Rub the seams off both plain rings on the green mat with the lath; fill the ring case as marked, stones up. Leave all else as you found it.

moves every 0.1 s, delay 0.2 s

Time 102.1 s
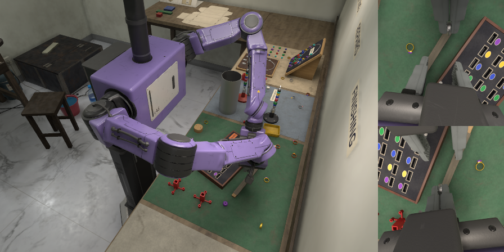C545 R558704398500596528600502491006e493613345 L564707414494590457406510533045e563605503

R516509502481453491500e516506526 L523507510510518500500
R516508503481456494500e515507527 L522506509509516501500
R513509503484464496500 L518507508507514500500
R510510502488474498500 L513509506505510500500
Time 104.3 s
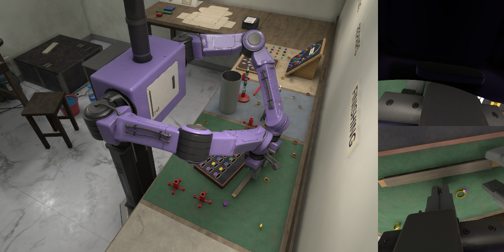C545 R568720400508599494565500576006e503624362 L578722420483597481424500565045e566620496

L500507500
R500502500 L500503500
hold
hold
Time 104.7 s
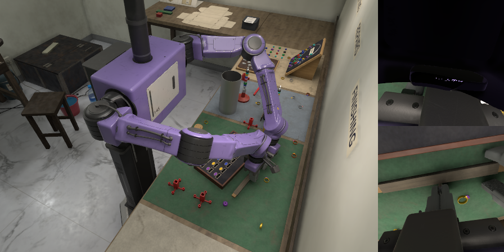C545 R568724400508599493565500576006e504627363 L578727420483597481424500565045e566623494

L500500500500500500460
L500500500500500500460
L500500500500500500461
hold
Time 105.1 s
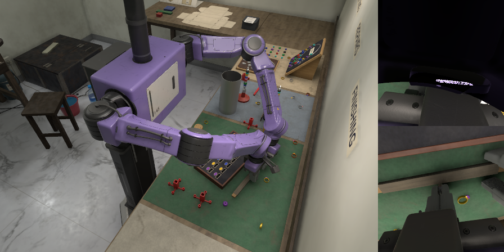C545 R568724400508599493565500576006e503627363 L578727420483597481424500565023e566624494

R498501501
R497501503
R496501503
R496501503
hold
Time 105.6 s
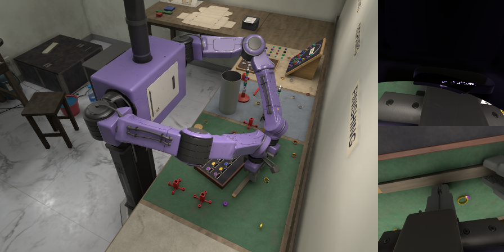C545 R568724400509599493565499576006e504627363 L578727420483597481424500565018e566624494

hold
hold
R483501485
R468500468
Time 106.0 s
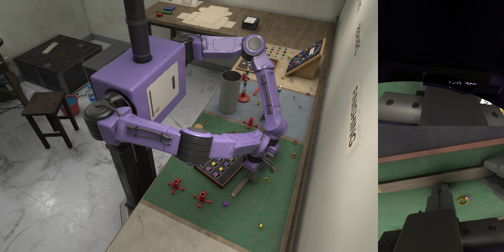C545 R567724401509599493565499576006e504627363 L577727420483597481425500566018e566624494

R455500453e477480453
R456500454e475482456
R481500482e490495482
R511500515e507507512
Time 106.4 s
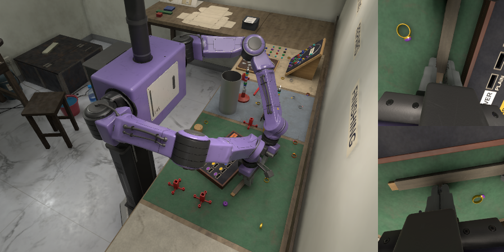C545 R560724393509599493565499576006e500622354 L577727420483597481425500566018e566624494

R535500540e521518537
R541500546500500501500
R518499521502500502500
R488499489503500502500
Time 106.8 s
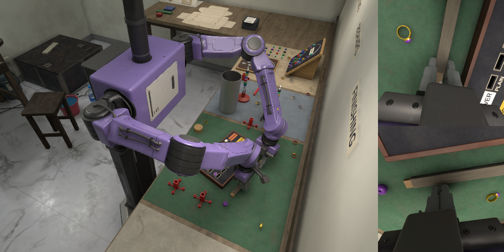C545 R558725391508599493565500576006e499622353 L577727420483597481425499567018e566624494

R464499464504500503500e479487460
R459500458504500504500e474490455
R482500483504500504500
R512500515503500505500
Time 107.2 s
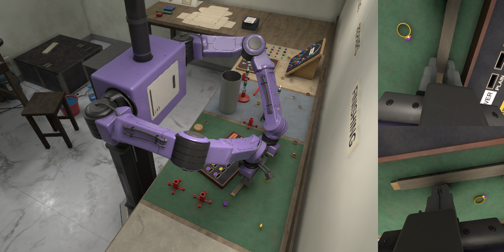C545 R559724392506600495565500576006e499623354 L578727420483597481425500566018e566623494

R536500540503499505500
R541500546503499504500
R518500522503500503500
R488500489504500503500e493502485
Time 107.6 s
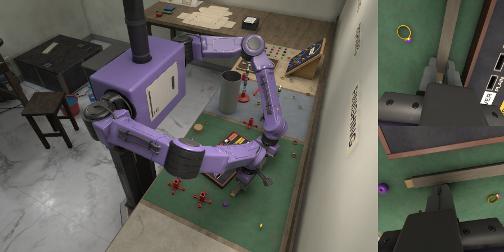C545 R558724391501600499565500576006e499625353 L577727420483597481425500566018e566624494

R465500464504500503500e478492458
R459500458504500504500e473493453
R482499483503500504500e490500482
R512500515503500505500
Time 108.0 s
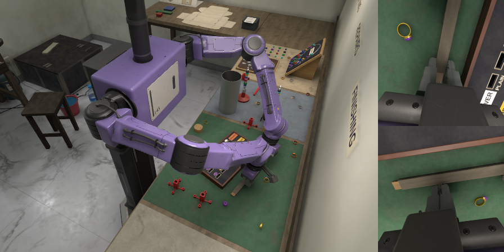C545 R559724392498600502565500576006e499627353 L578727420483597481425500566019e566624495

R535500540503500505500
R541500547503500504500
R517500522503500503500
R488500490504500503500e493502486
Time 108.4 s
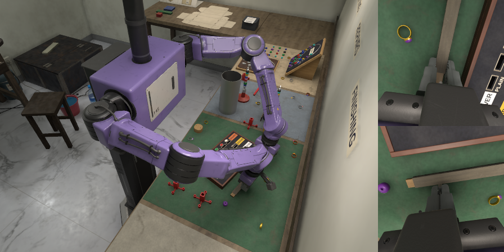C545 R559724391493600506565500576006e499628352 L577727420483597481425500566018e566624494

R465499464504500503500e478492457
R459500458504500504500
R482500483504500505500
R512500516503499505500
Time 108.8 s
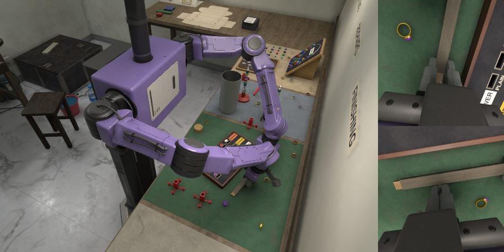C545 R559724392490599509565499576006e499630353 L578727420483597481425500566019e566624494

R536500541503499505500
R541500547503499504500
R517500522503500503500
R487499490504500503500e493502485
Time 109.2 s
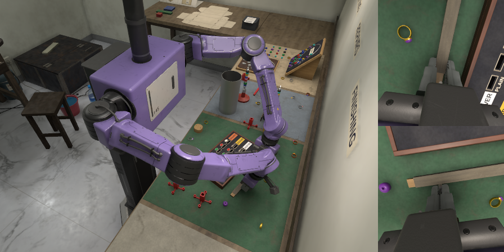C545 R559724391485598513565500576006e499632354 L577727420483597481425500566018e566623494

R464499464504501503500e478492453
R459499458504500504500e475493451
R483500484504500504500
R512501516503499505500
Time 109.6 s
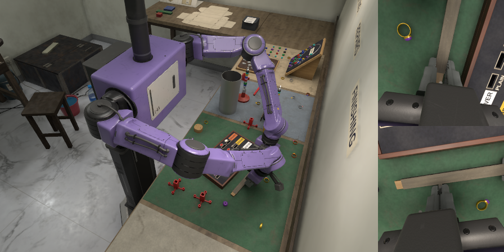C545 R559724392481597516565500576006e499634355 L578727420483597481425500566019e566623494

R535501540503500505500
R541501548502500504500
R518501524502500502500
R489500492502500501500
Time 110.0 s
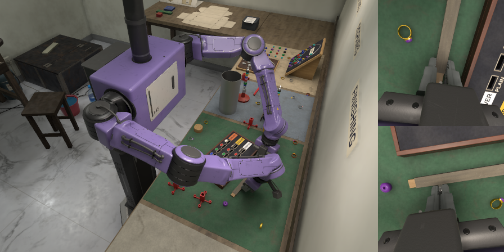C545 R559724391477595520565500576006e500636356 L577727420483597481425500566018e566623494

R465500466e480487447
R456500455e472485439
R469498465
R489495483
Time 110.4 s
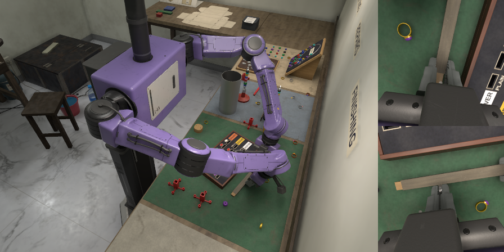C545 R560724393475594522565500576006e501637358 L578727420483597481425500566018e566624494

R504494506498499499500
R509493524496500496500
R509495538494500493500
R507497547493500492500
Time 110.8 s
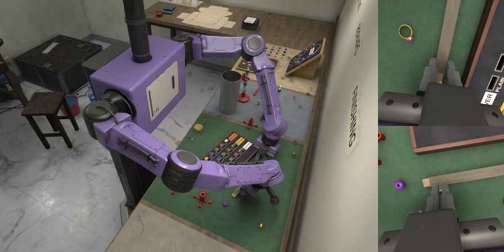C545 R553723385475594523565499576006e496634348 L578727420483597481424500565018e566623494

R508501547493500491500
R509505543493500491500e513496525
R510508532493500491500e510500521
R510508522494500492500e508501518
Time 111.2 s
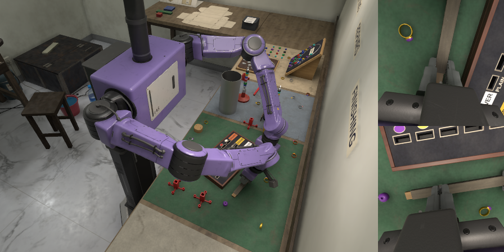C545 R556722398483597515565500576006e500630355 L578727420483597481424500565018e566623494

R509507510496500494500
R508505501
hold
hold
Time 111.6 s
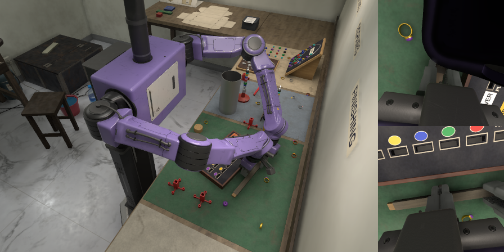C545 R559724407491599508565500576006e503630361 L578727420483597481424500565018e566623494

hold
R488500480
R475500462
R463500447e474482449
